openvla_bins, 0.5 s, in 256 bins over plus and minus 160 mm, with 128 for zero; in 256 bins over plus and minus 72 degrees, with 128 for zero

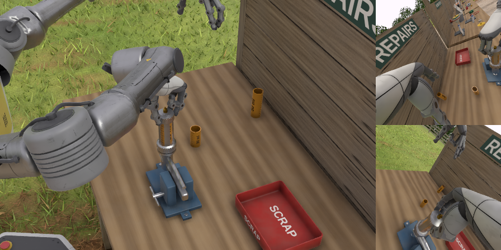R -54 -27 1255, 1 76 66, 64 -51 58, 37, tips 14 23 134, 26 77 135, 7 76 135, -11 47 60. L 25 -294 1394, 0 76 65, -82 -37 43, 104, tips 9 10 133, 26 -112 135, 6 -113 135, -11 -44 71. Base. Camera 1036, 0 -76 -65

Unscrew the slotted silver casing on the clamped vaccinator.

127 128 129 128 191 183 119 127 123 128 128 133 128 128 135 128 128 128 133 128 128 128 128 128 128 255 128 128 128 128 128 128 128 128 128 128 128 128 128 128 128
